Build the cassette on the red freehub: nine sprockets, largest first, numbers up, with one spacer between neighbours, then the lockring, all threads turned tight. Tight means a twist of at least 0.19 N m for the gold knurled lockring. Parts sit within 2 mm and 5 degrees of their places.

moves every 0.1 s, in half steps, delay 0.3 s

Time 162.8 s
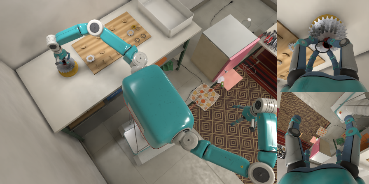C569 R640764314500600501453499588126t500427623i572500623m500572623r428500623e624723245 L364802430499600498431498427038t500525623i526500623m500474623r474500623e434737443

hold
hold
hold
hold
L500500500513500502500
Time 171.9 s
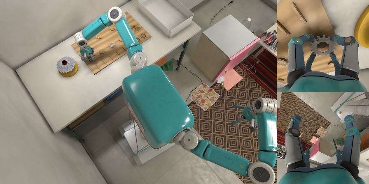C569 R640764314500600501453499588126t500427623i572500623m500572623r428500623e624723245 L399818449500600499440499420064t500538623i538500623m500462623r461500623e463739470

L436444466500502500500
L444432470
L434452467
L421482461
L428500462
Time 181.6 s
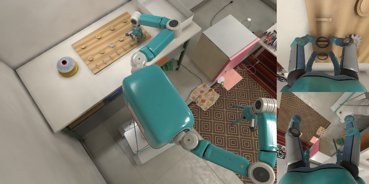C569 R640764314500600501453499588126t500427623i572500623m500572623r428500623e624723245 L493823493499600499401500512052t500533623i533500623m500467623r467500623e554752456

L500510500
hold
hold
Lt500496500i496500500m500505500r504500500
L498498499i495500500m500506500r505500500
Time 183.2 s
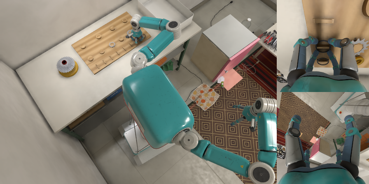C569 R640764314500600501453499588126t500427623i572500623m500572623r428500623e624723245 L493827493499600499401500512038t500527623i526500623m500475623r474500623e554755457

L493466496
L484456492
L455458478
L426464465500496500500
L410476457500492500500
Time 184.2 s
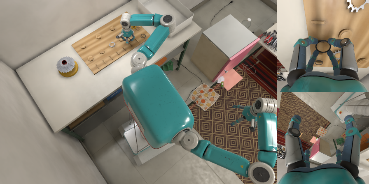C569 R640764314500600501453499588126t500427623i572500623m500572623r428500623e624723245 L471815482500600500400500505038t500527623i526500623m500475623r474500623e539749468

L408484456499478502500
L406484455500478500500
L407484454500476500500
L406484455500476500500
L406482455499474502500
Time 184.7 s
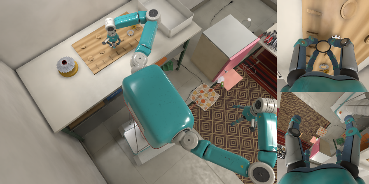C569 R640764314500600501453499588126t500427623i572500623m500572623r428500623e624723245 L446812470499600500401499485038t500527623i526500623m500475623r474500623e514748478

L409482454499474502500
L408482456500476500500
L408484456500476500500
L408484456500476500500
L407484454499476502500
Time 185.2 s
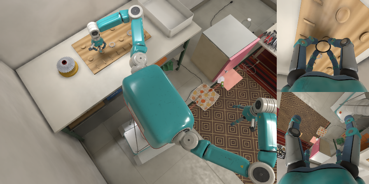C569 R640764314500600501453499588126t500427623i572500623m500572623r428500623e624723245 L418807456500600499408499460038t500527623i526500623m500475623r474500623e486744479

L407486454499476502500
L408486456502478501500
L406486455502480501500
L406490455499480502500
L408494456499482502500
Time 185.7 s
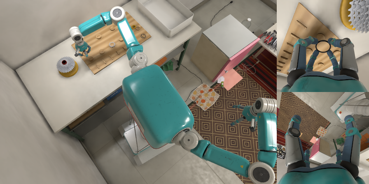C569 R640764314500600501453499588126t500427623i572500623m500572623r428500623e624723245 L395803445500600499418499442038t500527623i526500623m500475623r474500623e460738468

L411498458502484501500
L424500464502486501500
L442502473500490500500
L463506484
L480508490
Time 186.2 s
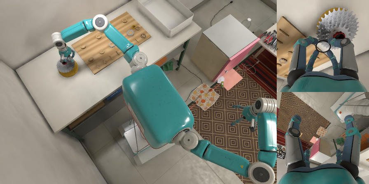C569 R640764314500600501453499588126t500427623i572500623m500572623r428500623e624723245 L370802433500600500429499429038t500527623i526500623m500475623r474500623e438736448

L491504496501500503500t500497499i497501499m500502499r502501499
Li497501499r502501499
Li497501499r503501499
L499500502i498501499r503501499
hold
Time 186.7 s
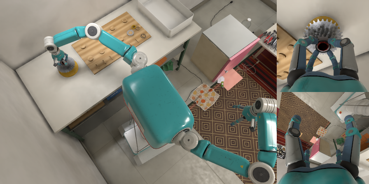C569 R640764314500600501453499588126t500427623i572500623m500572623r428500623e624723245 L362803430499600499432499427038t500526623i525500623m500475623r474500623e433738442

L500498500
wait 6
L500500500
hold
hold
hold
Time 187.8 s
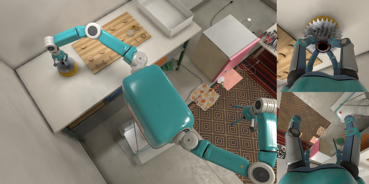C569 R640764314500600501453499588126t500427623i572500623m500572623r428500623e624723245 L362804430499600500432499427038t500526622i525500622m500475623r474500623e433738442

L500500500509500500500
L500502500521500499500
L499502497524500501500
L499504497521500502500
L501506503513500500500
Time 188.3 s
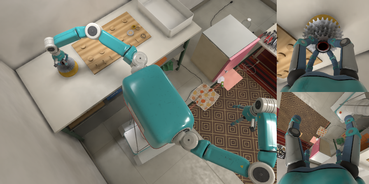C569 R640764314500600501453499588126t500427623i572500623m500572623r428500623e624723245 L362804430499600507432505427038t500526622i525500622m500475623r474500623e432738441

L501506503
L500504504
L499500506
L499498506
L500500504
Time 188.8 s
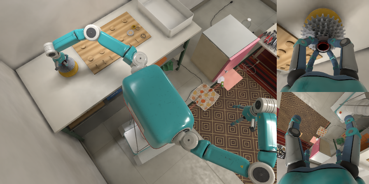C569 R640764314500600501453499588126t500427623i572500623m500572623r428500623e624723245 L362806431499598517432512428038t500526622i525500622m500475623r474500623e432737439

L500500504491500500500
L500500504482500500500
L500500504478500500500
L498502504479500498500
L500502500487500498500
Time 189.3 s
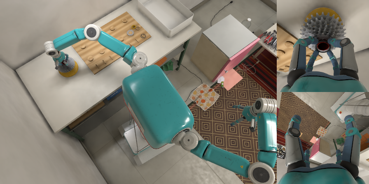C569 R640764314500600501453499588126t500427623i572500623m500572623r428500623e624723245 L362806432499599510432507427038t500526622i526500622m500475623r474500623e432738441

L501500498496500500500
hold
hold
L499498497
L500498496t500498500i498501500r502501500
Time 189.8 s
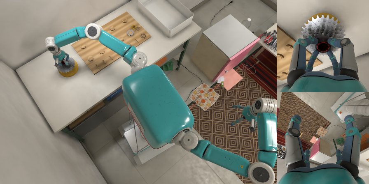C569 R640764314500600501453499588126t500427623i572500623m500572623r428500623e624723245 L362807432499600500432500427038t500526622i526500622m500475623r474500623e433739443

L500498496t500499500i499500500m500501500r501500500
Lt500501500i501500500m500499500r499500500
Lt500503500i503500500m500498500r498500500
Lt500504500i504500500m500497500r497500500
Lt500502500
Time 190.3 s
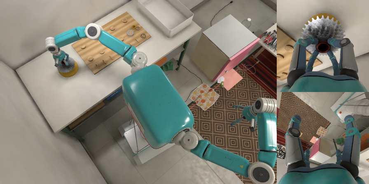C569 R640764314500600501453499588126t500427623i572500623m500572623r428500623e624723245 L362807431499600500432500427040t500527623i526500622m500474623r473500623e433739442

Lt500501500
Lt500501500m500497500
Li501500500r499500500
Li502500500
Lr499500500
hold
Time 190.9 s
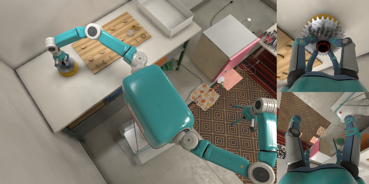C569 R640764314500600501453499588126t500427623i572500623m500572623r428500623e624723245 L362807431499600500432500427048t500530623i530500623m500469623r470500623e433739442

hold
L500482500t500509501i509500501m500492500r491500500
L503468504t500512501i511500501m500489500r489500500
L520468514t500510500i510500500r490500500
L542474528
L567484545498502499500
L582492554498506499500
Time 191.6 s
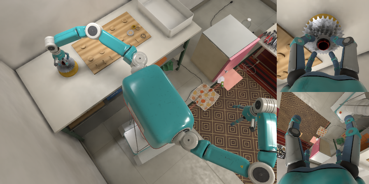C569 R640763314500600501453499588126t500427623i572500623m500572623r428500623e624723245 L363803432499600500432500427064t500539624i539500624m500462623r462500623e435737445

L589496560500506500500
L589500560501506498500
L589504560501506498500
L587508559498506499500e591528559
L589510560498508499500e593532551
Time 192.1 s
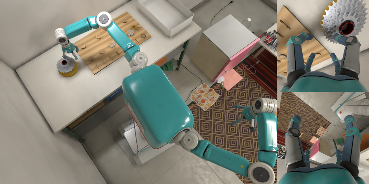C569 R640764314500600501453499588126t500427623i572500623m500572623r428500623e624723245 L386800447499600500429500430071t500542623i542500623m500458623r458500623e456737466

L587512559501508498500e589530540
L587514559501508498500
L585516558498508499500
L588516562500508500500
L587514559501508498500
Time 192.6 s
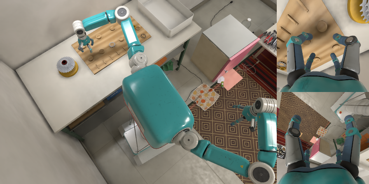C569 R640763314500600501453499588126t500427623i572500623m500572623r428500623e624723245 L408803462499600500424499435071t500542623i542500623m500458623r458500623e482745478

L585516558501508498500
L585516558500508500500
L587514559500510500500
L589514560501510498500
L587514559501508498500
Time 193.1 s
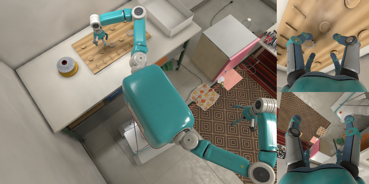C569 R640764314500600501453499588126t500427623i572500623m500572623r428500623e624723245 L432809479499600500420499441071t500542623i542500623m500458623r458500623e507749480

L585512558500506500500e568512480
L587510559498506499500e566518479
L587508559498508499500e558510478
L586506561500506500500e549504478
L583506557501506498500
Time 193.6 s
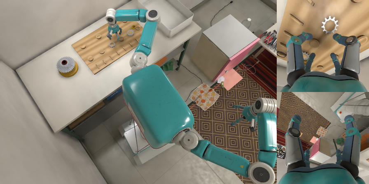C569 R640764314500600501453499588126t500427623i572500623m500572623r428500623e624723245 L456813495499600500415499447071t500542623i542500623m500458623r458500623e528752475

L567512545
L547520532501504498500
L523522516
L508518506
L499510502
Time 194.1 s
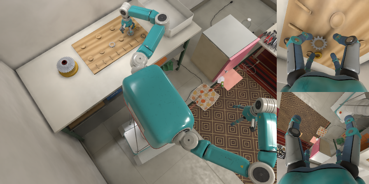C569 R640764314500600501453499588126t500427623i572500623m500572623r428500623e624723245 L478816509500600499412499452071t500542623i542500623m500458623r458500623e538754470

hold
hold
hold
L498498499
hold
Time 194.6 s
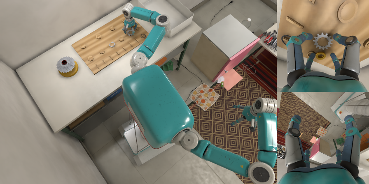C569 R640764314500600501453499588126t500427623i572500623m500572623r428500623e624723245 L480820511500600499412500453071t500542623i542500623m500458623r458500623e538755469

hold
L499508497500504500500
L499518497502506501500
L500522500502508501500
L500522500500508500500
L500516500500508500500
L498510499500508500500
hold
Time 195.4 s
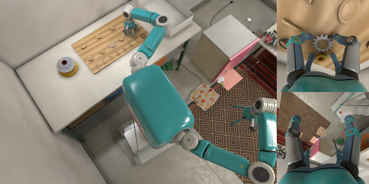C569 R640764314500600501453499588126t500427623i572500623m500572623r428500623e624723245 L480824511500600500410500457071t500542623i542500623m500458623r458500623e538758470

L500500500
hold
Lt500495500i495500500m500505500r505500500
hold
Lt500495500i495500500m500505500r505500500
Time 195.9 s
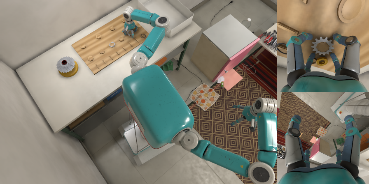C569 R640764314500600501453499588126t500427623i572500623m500572623r428500623e624723245 L480827511500600500408500461071t500542623i542500623m500458623r458500623e538759470

Lt500495500i495500500m500505500r505500500
Lt500495500i495500500m500505500r505500500
Lt500499500i499500500m500502500r502500500
Lt500497499i496500499m500505499r504500499
hold
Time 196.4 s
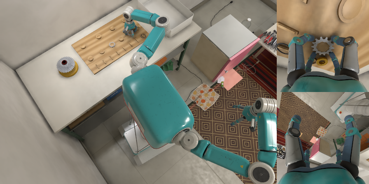C569 R640764314500600501453499588126t500427623i572500623m500572623r428500623e624723245 L480827511500600500408500461056t500535623i535500623m500465623r465500623e538759470

Lm500505499r504500499
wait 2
L498490499
L498480499
L494466495
L483456489
L458456472
L433462455500498500500
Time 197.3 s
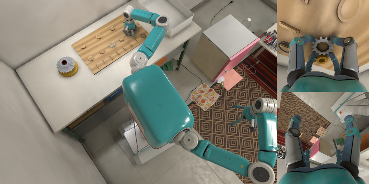C569 R640764314500600501453499588126t500427623i572500623m500572623r428500623e624723245 L479822510500600500408500461055t500534623i535500623m500466623r466500623e539757469

L420476445500494500500
L417488443500490500500
L415490442500488500500
L415490442500488500500
L416488440500486500500
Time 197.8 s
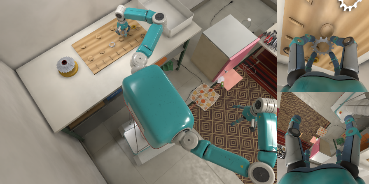C569 R640764314500600501453499588126t500427623i572500623m500572623r428500623e624723245 L463815499500600500410500457055t500534623i535500623m500466623r466500623e530752474

L416486440499486502500
L417484443499484502500
L417484443500484500500
L415484442498484499500
L417484443498482499500
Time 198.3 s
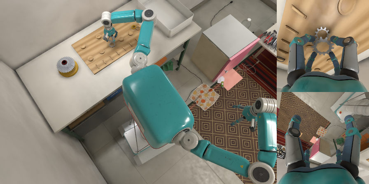C569 R640764314500600501453499588126t500427623i572500623m500572623r428500623e624723245 L440812483499600500416500445055t500534623i535500623m500466623r466500623e512751479

L419484444499482502500
L417482443499482502500
L417482443500482500500
L415484442500482500500
L417484443500482500500
